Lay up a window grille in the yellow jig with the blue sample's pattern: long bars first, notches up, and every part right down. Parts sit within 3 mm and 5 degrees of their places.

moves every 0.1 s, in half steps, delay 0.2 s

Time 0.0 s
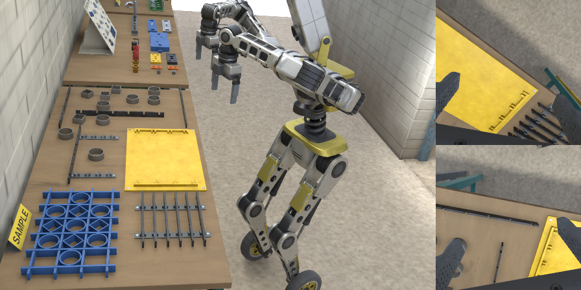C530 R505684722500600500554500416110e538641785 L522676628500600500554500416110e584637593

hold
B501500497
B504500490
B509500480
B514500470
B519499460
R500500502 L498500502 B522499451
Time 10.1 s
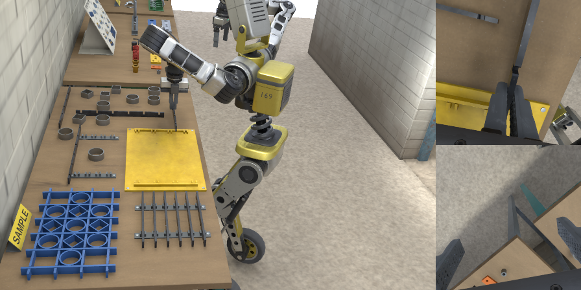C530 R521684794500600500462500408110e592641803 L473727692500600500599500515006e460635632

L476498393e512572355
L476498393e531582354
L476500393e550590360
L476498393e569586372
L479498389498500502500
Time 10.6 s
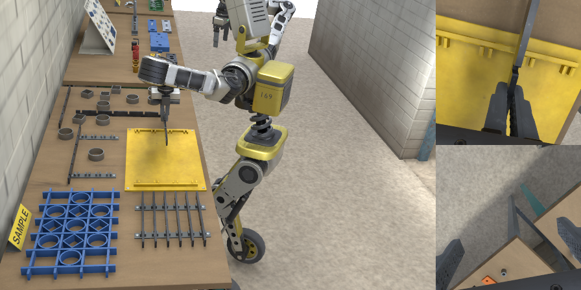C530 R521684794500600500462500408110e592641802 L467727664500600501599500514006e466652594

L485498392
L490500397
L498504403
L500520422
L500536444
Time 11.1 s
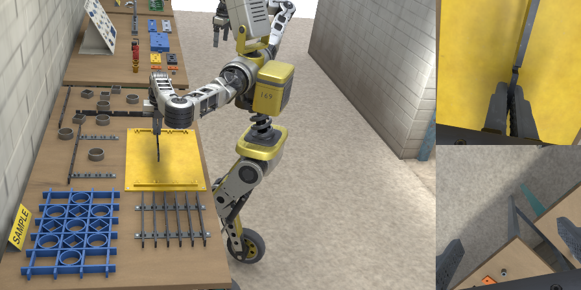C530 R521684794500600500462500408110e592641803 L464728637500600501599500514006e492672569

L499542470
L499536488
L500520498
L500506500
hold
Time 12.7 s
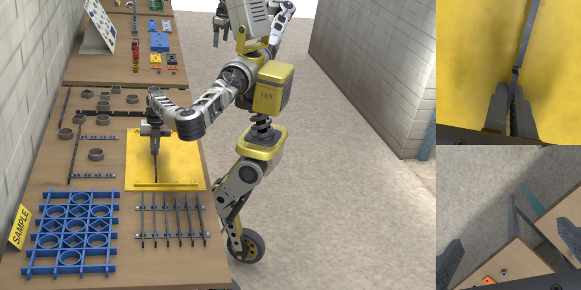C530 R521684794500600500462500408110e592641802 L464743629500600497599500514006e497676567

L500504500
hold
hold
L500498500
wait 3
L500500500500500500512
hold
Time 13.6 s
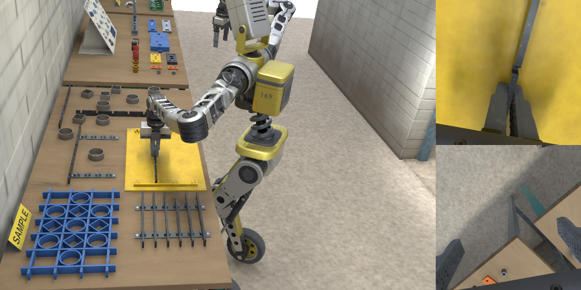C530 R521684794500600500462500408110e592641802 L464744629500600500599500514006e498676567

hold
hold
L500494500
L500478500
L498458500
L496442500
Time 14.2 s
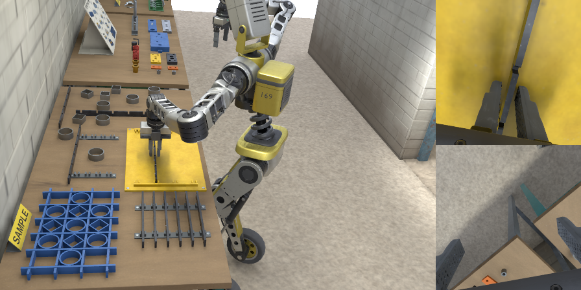C530 R521684794500600500462500408110e592641802 L464743629500600500599500514018e498676567

L482436498500500500506
L456440496
L428456493
L409478489
L397494488
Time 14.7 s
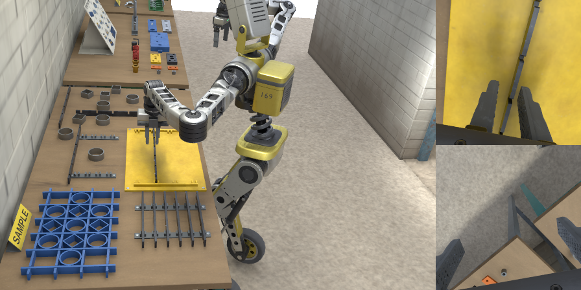C530 R521684794500600500462500408110e592641802 L458728629500600500599500514024e495674568

L391500489
L391500489
L389500489
L389502487
L389502487
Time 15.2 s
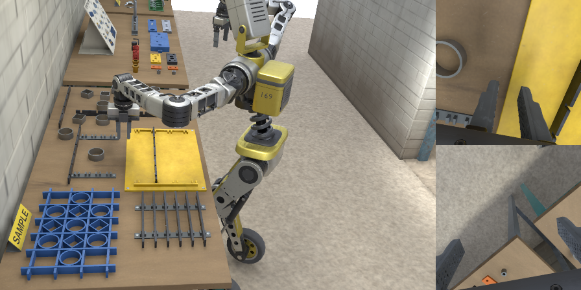C530 R521684794500600500462500408110e592641802 L430726626501600500599499514024e480666577

L391502487
L391502487e439482570
L400502490e443490573
L422500492500500502500
L452502493
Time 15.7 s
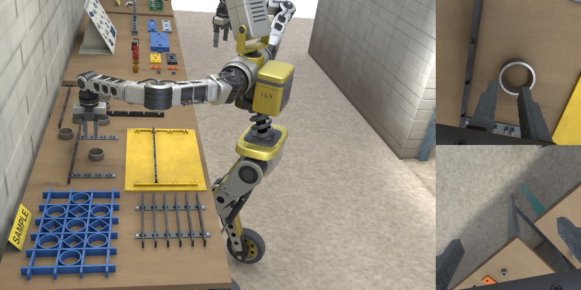C530 R521684794500600500462500408110e592641802 L401726623501600500599499514024e464662594

L478502496
L494500497
hold
hold
hold
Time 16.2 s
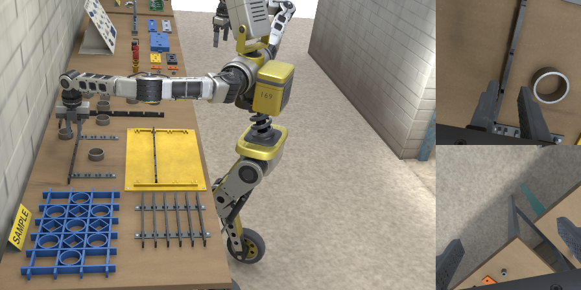C530 R521684794500600500462500408110e592641803 L392726622500600500599500514024e460663600

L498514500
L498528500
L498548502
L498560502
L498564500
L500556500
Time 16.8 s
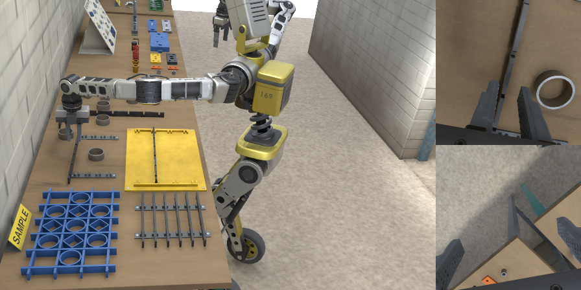C530 R521684794500600500462500408110e592641803 L392734622500600500599500514024e459667601

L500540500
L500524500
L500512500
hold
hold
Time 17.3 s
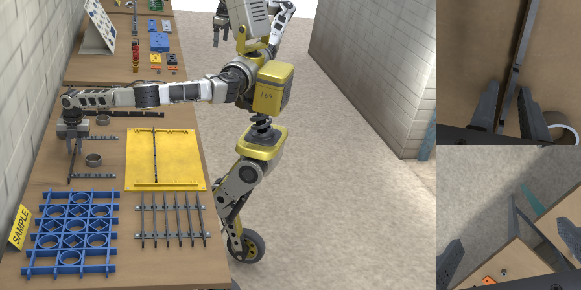C530 R521684794500600500462500408110e592641803 L391745622500600500599500514024e458671602

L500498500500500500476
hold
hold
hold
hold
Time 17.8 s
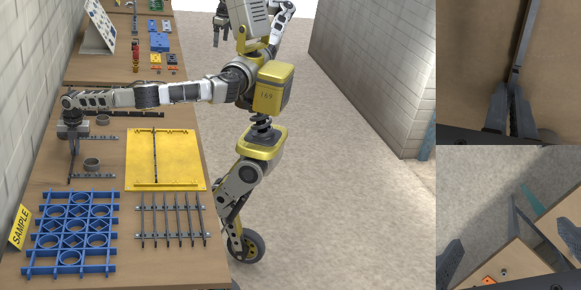C530 R521684794500600500462500408110e592641803 L391745622500600500599500514006e458671602

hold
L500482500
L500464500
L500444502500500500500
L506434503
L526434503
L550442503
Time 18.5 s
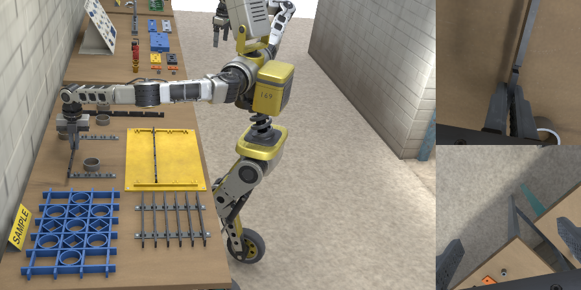C530 R521684794500600500462500408110e592641803 L392735622500600500599500514006e459667600

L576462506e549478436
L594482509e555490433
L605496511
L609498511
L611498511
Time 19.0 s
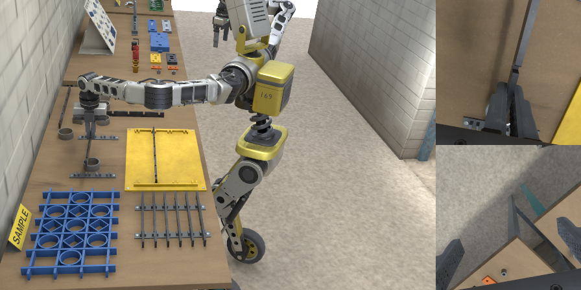C530 R521684794500600500462500408110e592641802 L412727624500600500599500514006e472663584

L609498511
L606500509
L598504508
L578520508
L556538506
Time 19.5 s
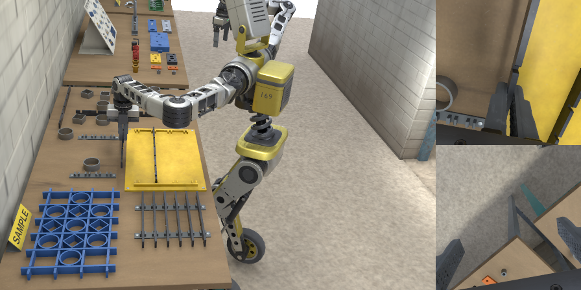C530 R521684794500600500462500408110e592641802 L440728626499600500599501514006e488670572

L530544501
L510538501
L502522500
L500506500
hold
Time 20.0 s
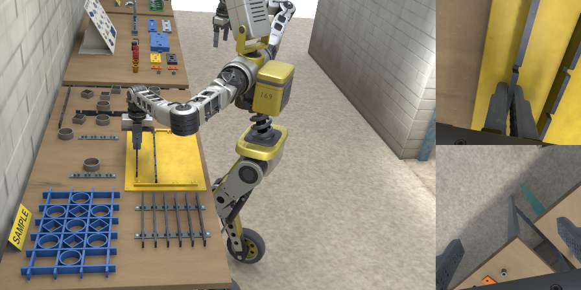C530 R521684794500600500462500408110e592641802 L448737627500600500599500514006e491672570

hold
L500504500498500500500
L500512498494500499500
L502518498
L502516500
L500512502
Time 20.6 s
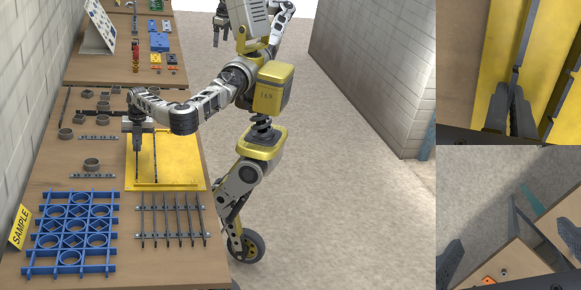C530 R521684794500600500462500408110e592641802 L448739626501600497599500514006e490672571

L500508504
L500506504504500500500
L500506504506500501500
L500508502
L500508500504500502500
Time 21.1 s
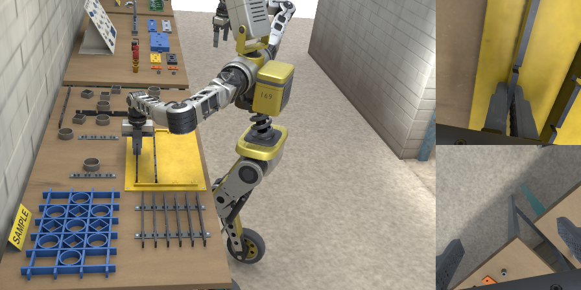C530 R521684794500600500462500408110e592641802 L448743627501600499599500514006e489672571

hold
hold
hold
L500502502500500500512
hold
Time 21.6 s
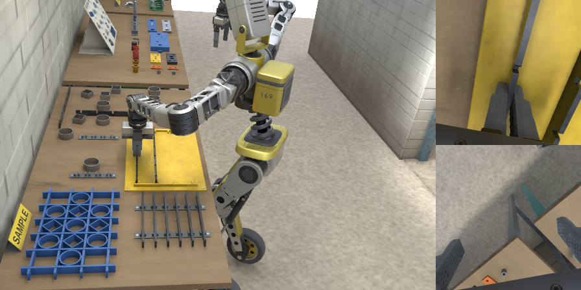C530 R521684794500600500462500408110e592641802 L448744627500600500599500514006e490673570

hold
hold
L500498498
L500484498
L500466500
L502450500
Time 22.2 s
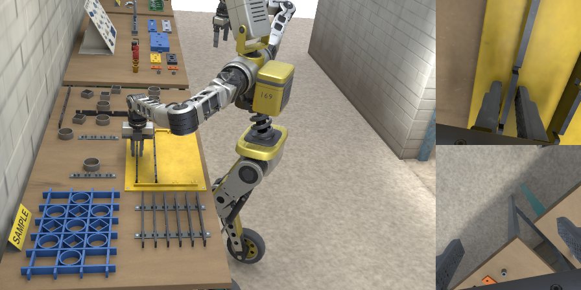C530 R521684794500600500462500408110e592641802 L448744627500600500599500514018e490673570

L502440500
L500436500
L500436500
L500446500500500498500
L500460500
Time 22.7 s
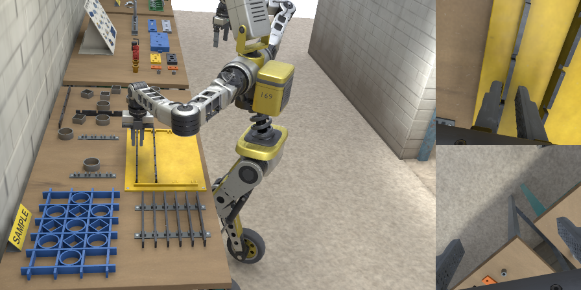C530 R521684794500600500462500408110e592641802 L448729627499600501599501514018e492672569

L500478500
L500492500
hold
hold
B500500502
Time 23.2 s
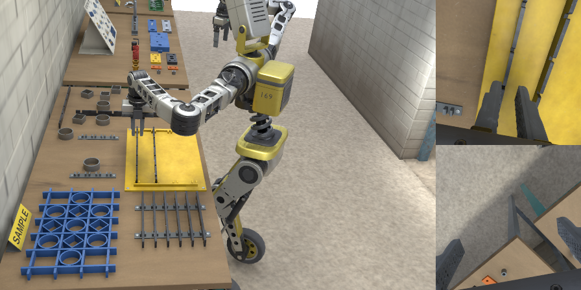C530 R521684794500600500462500408110e592641802 L448722627500600501599500514018e492672569

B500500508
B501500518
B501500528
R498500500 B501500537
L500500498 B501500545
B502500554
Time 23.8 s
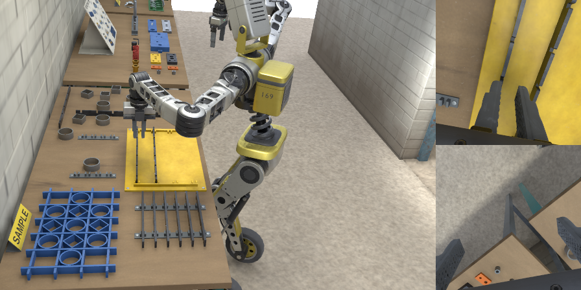C530 R514684792500600500468500405110e582641805 L451722620500600501598500520018e500672565

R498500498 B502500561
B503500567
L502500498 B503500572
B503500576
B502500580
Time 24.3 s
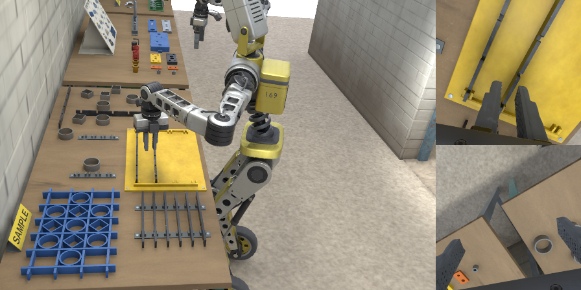C530 R490684780500600500489500401110e552641808 L466722599500600501591500541018e528672555

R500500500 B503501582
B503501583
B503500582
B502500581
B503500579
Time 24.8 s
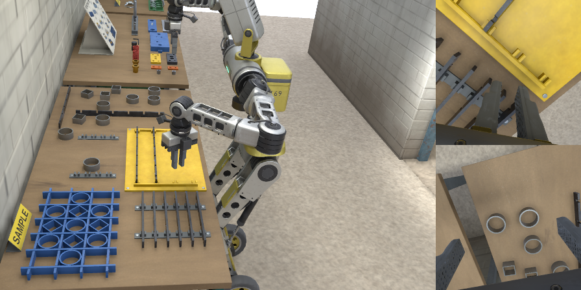C530 R463685756500600500519500402110e514641801 L494722576500600501575500566018e567672553

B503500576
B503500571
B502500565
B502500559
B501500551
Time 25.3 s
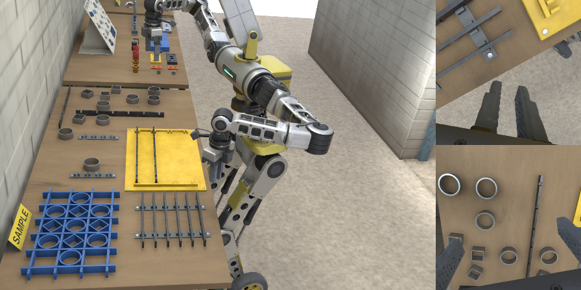C530 R445685727500600500545500411110e482641785 L525722563499600501554500584018e600672561

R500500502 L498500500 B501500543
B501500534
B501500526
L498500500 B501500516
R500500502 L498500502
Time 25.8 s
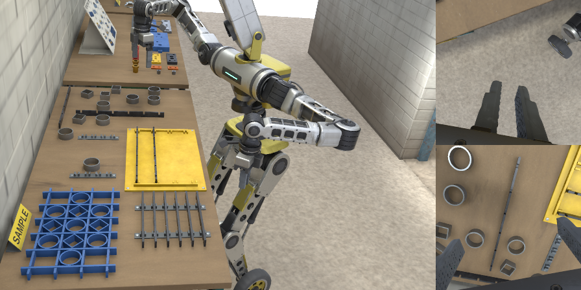C530 R439684709500600500560500420110e467641773 L544722560499600501539500592018e617672569

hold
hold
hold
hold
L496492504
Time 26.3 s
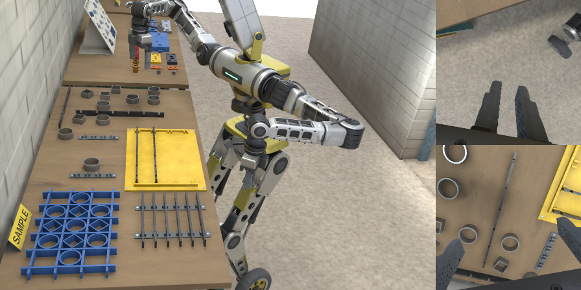C530 R438684707500600500561500421110e466641772 L546722560499600501537500593018e618672569

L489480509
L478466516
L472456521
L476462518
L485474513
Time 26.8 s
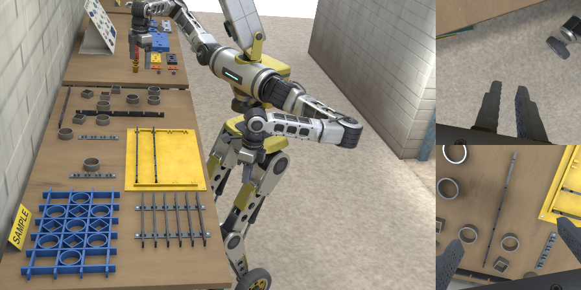C530 R438684707500600500561500421110e466641772 L542716563500600500537500593018e614669567

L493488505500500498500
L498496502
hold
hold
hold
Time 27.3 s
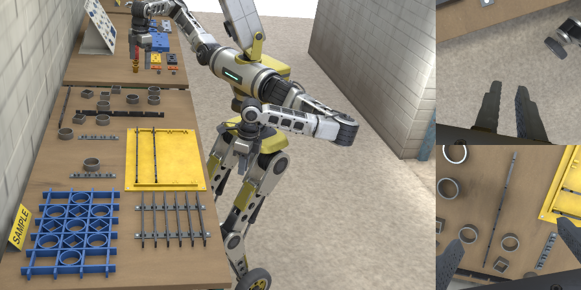C530 R438684707500600500561500421110e466641772 L540712565500600500537500593018e611668565

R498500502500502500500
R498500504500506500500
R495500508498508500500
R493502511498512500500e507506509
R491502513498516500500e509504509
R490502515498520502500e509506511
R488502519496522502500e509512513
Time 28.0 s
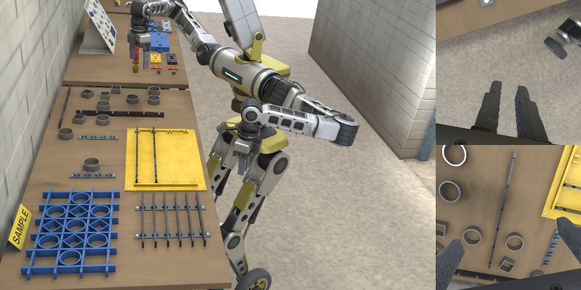C530 R437685709500600499553499416110e467643774 L540712565500600500537500593018e612668565

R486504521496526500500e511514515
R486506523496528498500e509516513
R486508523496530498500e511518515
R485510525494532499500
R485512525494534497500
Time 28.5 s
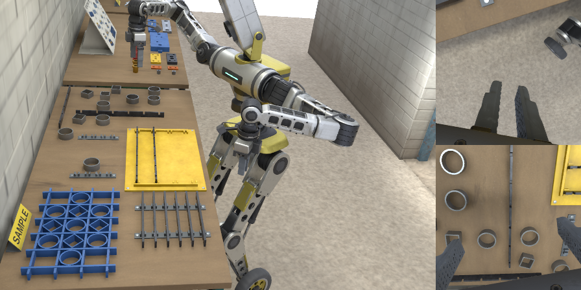C530 R433686714500600495532495405110e470647777 L540712565500600500537500593018e612668565

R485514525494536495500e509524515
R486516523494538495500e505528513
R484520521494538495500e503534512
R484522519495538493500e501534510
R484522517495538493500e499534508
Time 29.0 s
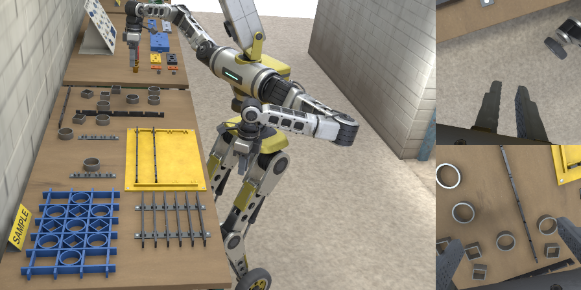C530 R429690721501599489498489401110e472654781 L540712565500600500537500593018e612668565

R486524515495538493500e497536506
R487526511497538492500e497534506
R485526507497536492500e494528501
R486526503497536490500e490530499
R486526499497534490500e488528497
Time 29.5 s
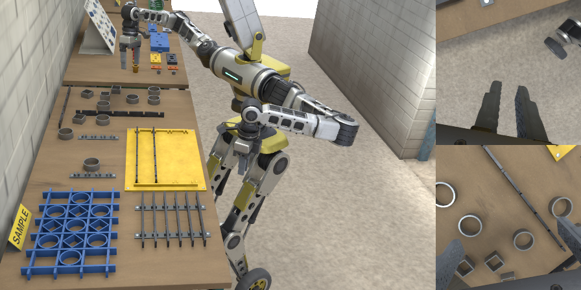C530 R425697724503599484463486408110e471662783 L540712565500600500537500593018e612668565

R484526496499534492500e484528494
R484524494503532492500e484524494
R484522494503532492500e483522490 Le500498498
R485522492503530492500e483516492
R485518492505530494500e483512490
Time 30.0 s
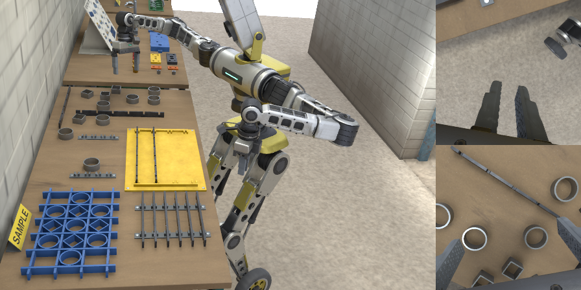C530 R421703723506598482436490424110e467669781 L540712565500600500537500593018e612668565

R485516492507530495500e483512488 Le500504498
R485512492506528497500e483510488 Le500502498
R485510492506526497500e483502490
R484508494508526497500e485498488
R484506496508526499500e485498488
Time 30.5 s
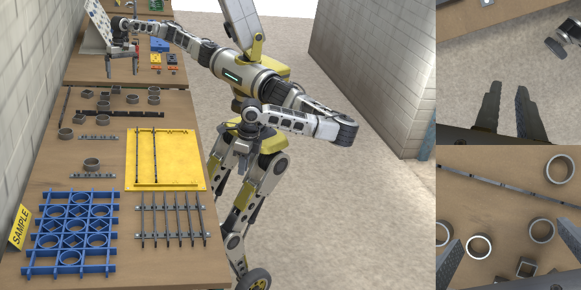C530 R417707721506599486418497443110e463672778 L540712565500600500537500593018e611668565

R484504498508524501500
R484502500508524501500
R486500501508522501500
R486500503508520503500
R487498505508520503500e494492495
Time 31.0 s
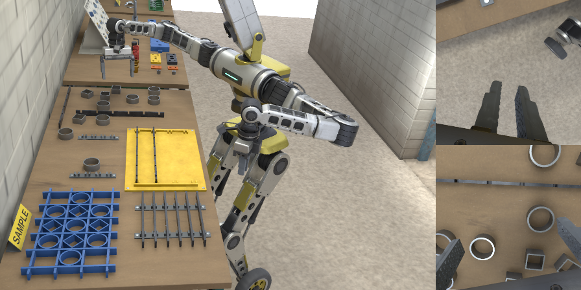C530 R413708721504600492407501464110e459671775 L540712565500600500537500593018e611668565

R489498505506518503500e496488496
R489498505506516503500e495496493
R489498505506514503500e493502493
R491496505506512503500e494500495
R493496505504510502500e496498496
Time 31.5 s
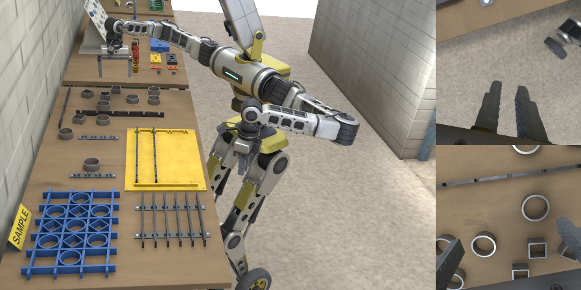C530 R410708722501600498402501479110e458670774 L540712565500600500537499593018e612667565

R496498504502506500500e498498498
R498500502502504500500e498500498
R498500502e500500498
Re500500500
Re500498500
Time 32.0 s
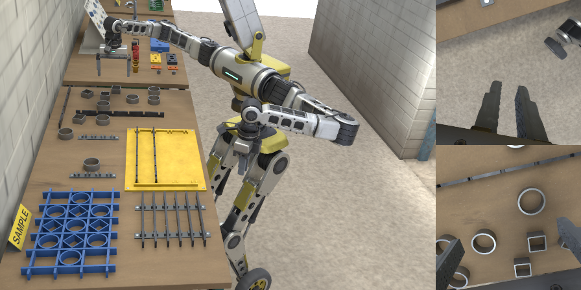C530 R409707723500600500401500485110e457670773 L540712565500600500537500593018e612667565

Re500500500
Re500500500
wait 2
R484506496500500502460
R462514494499500506460
R435526489499500510460
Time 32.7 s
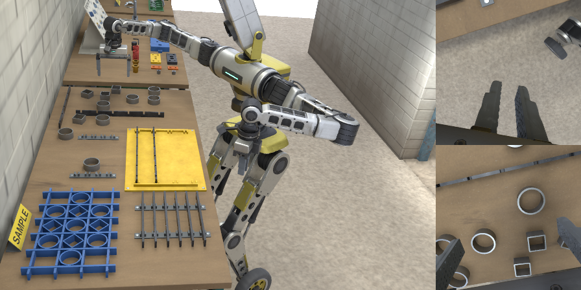C530 R408707723500600500401500485110e457670773 L540712565500600500537500593018e612667565

R413534487497500512460
R401538486497500514462
R397538486499500514500
R399538486498500516500
R399538484496500516500
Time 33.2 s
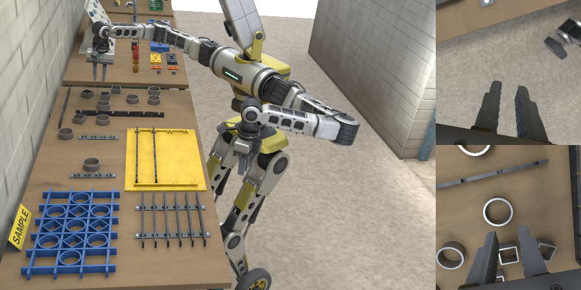C530 R388715720491600498402491485024e448670763 L540712565500600500537500593018e612667565

R399536486496502516500
R403534486499500514500
R423528488499500512500
R447518491499500510500
R472508497
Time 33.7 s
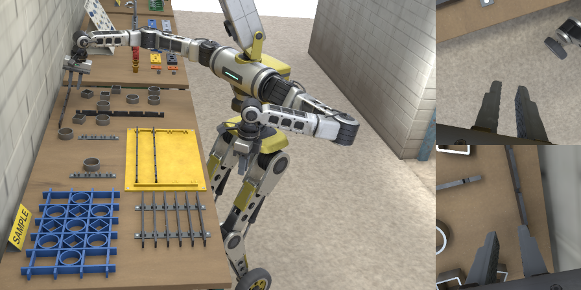C530 R362725716479598497403479485024e439673746 L540712565500600500537500593018e612667565

hold
hold
hold
R500512500
R500528500
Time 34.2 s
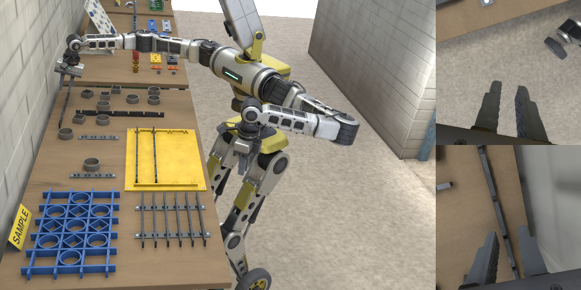C530 R357727716476597496404476486024e438674743 L540712565500600500537500593018e612667565

R500548498
R500560498
R500562498
R500556500
R500542500
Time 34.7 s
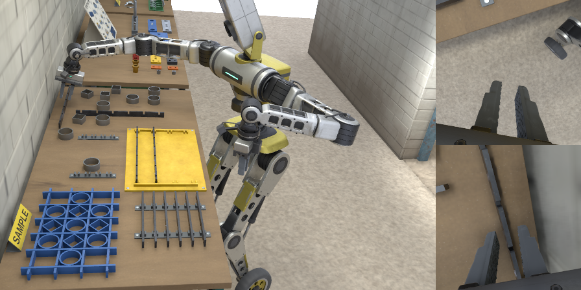C530 R357739716476597496404476486024e438678742 L540712565500600500537500593018e612667565

R500526500
R500510500
R500502500
hold
R500500500500500500476
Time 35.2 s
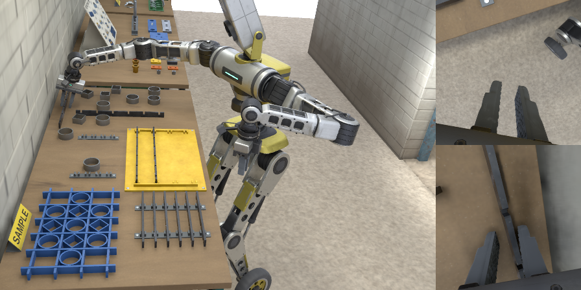C530 R357745715476597496404476486024e438681741 L540712565500600500537500593018e612667565

hold
hold
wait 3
R500482500
R500462500
R500440498
